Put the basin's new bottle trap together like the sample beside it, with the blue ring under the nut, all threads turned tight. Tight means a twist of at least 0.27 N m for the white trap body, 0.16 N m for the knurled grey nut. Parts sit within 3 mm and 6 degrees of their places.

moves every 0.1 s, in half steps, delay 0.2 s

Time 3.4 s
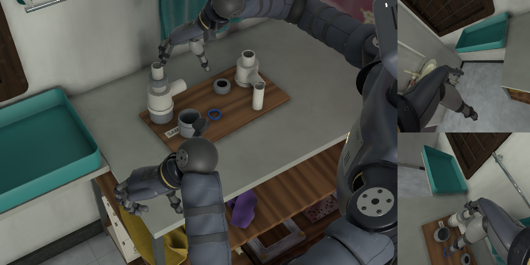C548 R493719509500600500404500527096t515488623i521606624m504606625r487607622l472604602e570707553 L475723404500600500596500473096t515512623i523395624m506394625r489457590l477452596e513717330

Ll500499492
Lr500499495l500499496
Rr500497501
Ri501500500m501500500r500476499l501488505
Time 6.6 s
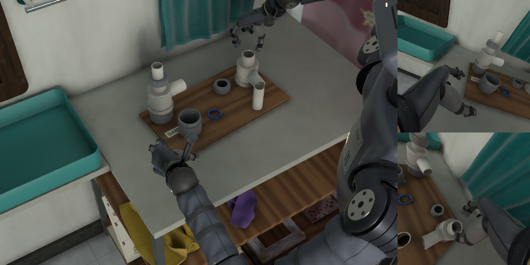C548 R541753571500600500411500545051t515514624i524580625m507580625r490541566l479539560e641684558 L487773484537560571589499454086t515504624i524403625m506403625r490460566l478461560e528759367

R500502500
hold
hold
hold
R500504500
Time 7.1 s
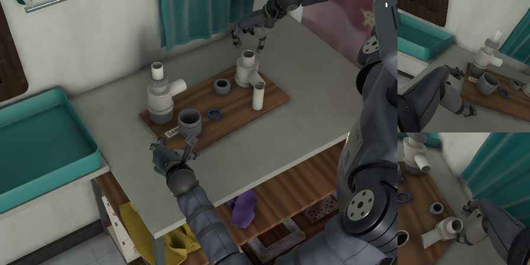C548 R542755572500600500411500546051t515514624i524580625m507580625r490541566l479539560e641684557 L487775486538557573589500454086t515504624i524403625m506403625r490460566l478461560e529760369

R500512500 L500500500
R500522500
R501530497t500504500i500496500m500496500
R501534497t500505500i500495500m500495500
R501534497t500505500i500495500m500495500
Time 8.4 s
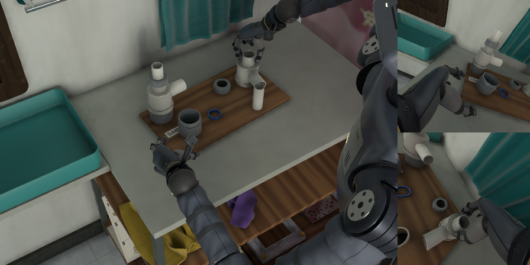C548 R542765571500600500411500546036t515519625i524570626m506571626r490541566l479539560e638686559 L487775486538557573589500454086t515504624i524403625m506403625r490460566l478461560e529760369

Rt503530491i498485496m500485495r500500497
Rr500500497l501501498
R499498498r500500497l501500498
R499488498500498500500r500500497l500500498
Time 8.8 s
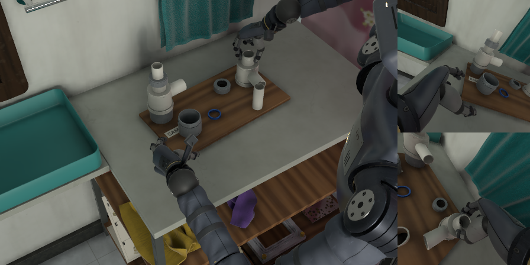C548 R542765571500600500411500546033t515522624i524570625m506570625r490540563l479540557e638686559 L487775486538557573589500454086t515504624i524403625m506403625r490460566l478461560e529760369

R500474500500496500500
R500450500500492500500i497485496r500501497l500500498
R499430496500488500500
R488428485500484500500t503534488i497483495m499483494l500501498e513498495
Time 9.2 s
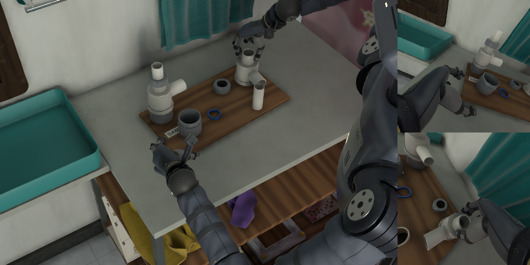C548 R542763571500600500411500545033t515522624i525570625m506570625r490540560l479540554e639685558 L487775486538557573589500454086t515504624i524403625m506403625r490460566l478461560e529760369

R476436470500484500500t504538486i497480494m499481493r499501499
R459456451500484500500t505541483i497478493m499479492r499501499
R444478433500482500500l500501499
R433490422500482500500r500501499
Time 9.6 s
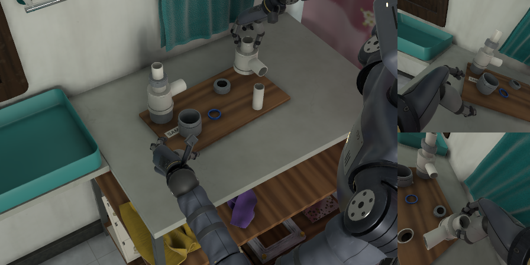C548 R539748568500600500406500535032t515522624i524570625m505570625r490541557l478541552e641684557 L487775486538557573589500454086t515504624i524403625m506403625r490460566l478461560e529760369

R430494417500484500500
R429498415500484500500
R429498415500484500500
R430496417500482500500
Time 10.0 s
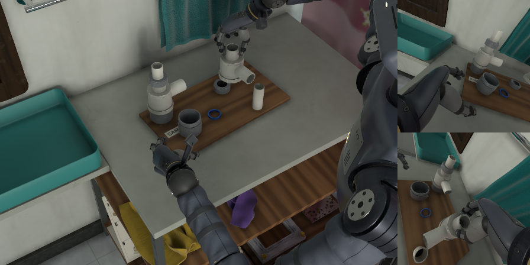C548 R526745552500600500403500522032t515523624i523570625m505569625r490542556l478542551e628695562 L487775486538557573589500454086t515504624i524403625m506403625r490460566l478461560e529760369

R431498416500482500500
R431498414500484500500
R432498418500484500500
R441502430501484502500
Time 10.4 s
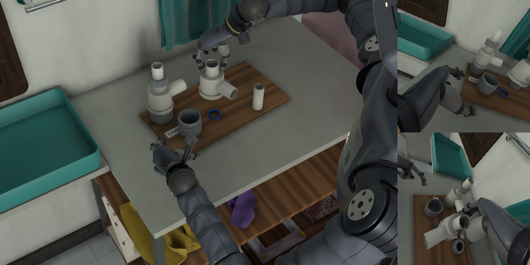C548 R510744534500600500400500509032t515523624i523570625m505569625r490543556l478542551e607709563 L487775486538557573589500454086t515504624i524403625m506403625r490460566l478461560e529760369

R454508444501488502500t503541483
R472510463498492501500
R487510481498494501500
R495504493
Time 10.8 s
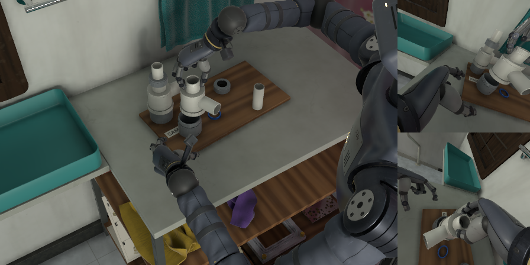C548 R497745518500600501400500498032t515523624i523570625m505569625r490543556l478542551e588716558 L487775486538557573589500454086t515504624i524403625m506403625r490460566l478461560e529760369

L500500500
hold
hold
hold
hold
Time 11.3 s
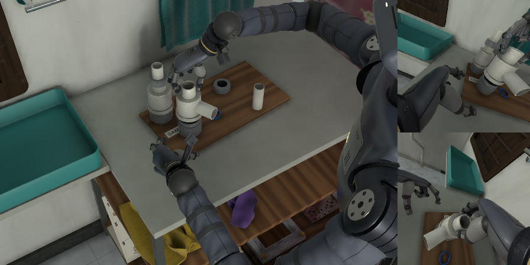C548 R495746516500600500400500496032t514523624i523570625m505570625r490543556l478542551e586718557 L487775486538557573589500454086t515504624i524403625m506403625r490460566l478461560e529760369

R500500500
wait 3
R502502499
R502504499
R501508502
R500514500
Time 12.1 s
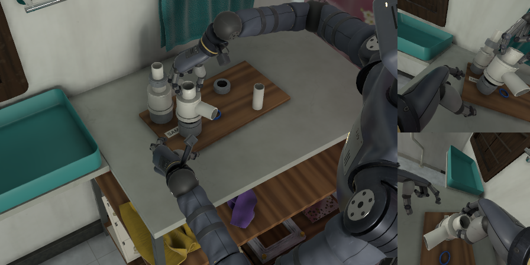C548 R495747516500600500400500496032t514523624i523570625m505570625r490543556l478542551e586718557 L487775486538557573589500454086t515504624i524403625m506403625r490460566l478461560e529760369

R500518500
R500518500
R500516500
R502514499
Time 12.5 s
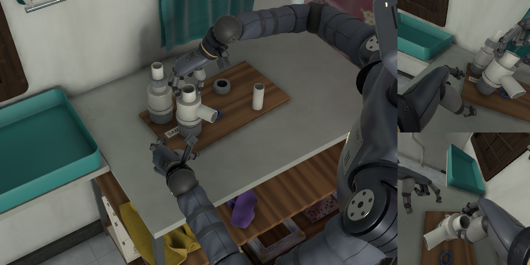C548 R495750516500600500400500496032t514523624i523570625m505570625r490543556l478542551e587719557 L487775486538557573589500454086t515504624i524403625m506403625r490460566l478461560e529760369

R502514499
R501514502
hold
hold
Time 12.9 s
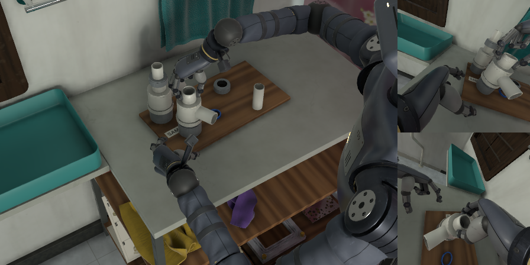C548 R495751515499600500400499496032t514523624i523569625m505570625r490543556l478542551e588719557 L488775486538557573589500454086t515504624i524403625m506403625r490460566l478461560e529760369

R501514502501544497500
R501516502501588497500
R498516501499606498500
R498516501499610498500e420518457
R498516501499612496500e410486458
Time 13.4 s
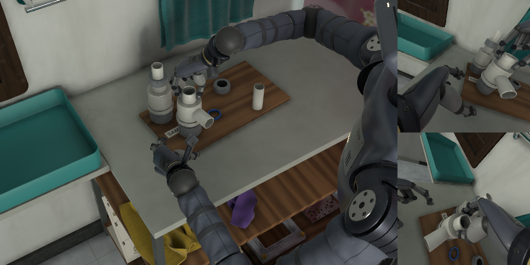C548 R495752515499600500407499536032t512523624i524569625m505570625r490543556l478542551e583721555 L488775485538557573589500454086t515504624i524403625m506403625r490460566l478461560e529760369

R501516502499612496500t508540483m501479491r500501500e411458460
R500516500501600497500e419430465
R500516500501588496500e430404470
R501516502499588496500e439400467
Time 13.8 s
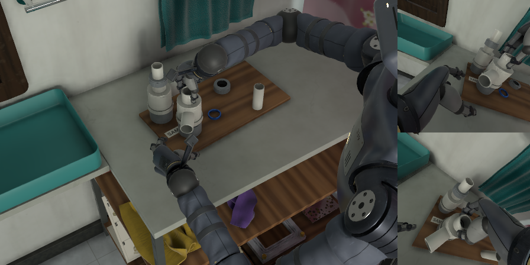C548 R494752515499600499463500593032t511523624i524569625m506570625r490543556l478542551e565718547 L487775486538557573589500454086t515504624i524403625m506403625r490460566l478461560e529760369

R501514502499598498500t510540484e441408455
R501514502499608498500e447430447 Le501502502
R501514502499612496500e455452446 Le501502502
R499514503499598498500e467466457
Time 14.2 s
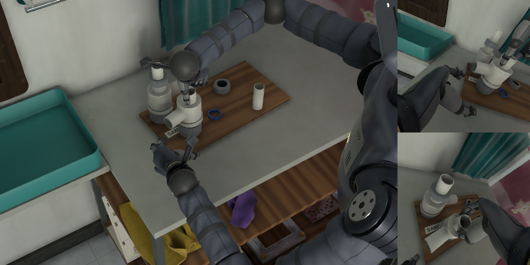C548 R495752516499600500522500598032t512523624i524569625m507570625r490543556l478542551e552697540 L488775486538557573589501454086t515504624i524403625m506403625r490460566l478461560e529760369

R498514501499556498500e482484475
hold
hold
hold
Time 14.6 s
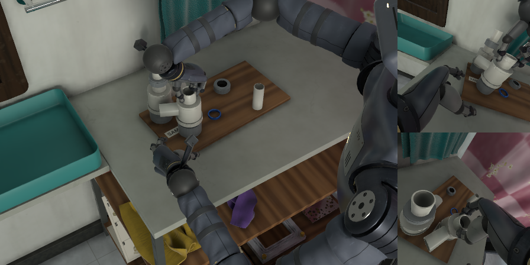C548 R495752516500600500577500564032t514523624i524569625m507570625r490543556l478542551e545688531 L488775485538557573589500454086t515504624i524403625m506403625r490460566l478461560e529760369

R500502500
R504492501t509541483e503484501
R512492498500502500500e508476505
R521490494e510480509
R527492492t503542483i497478492m499482493e513482512
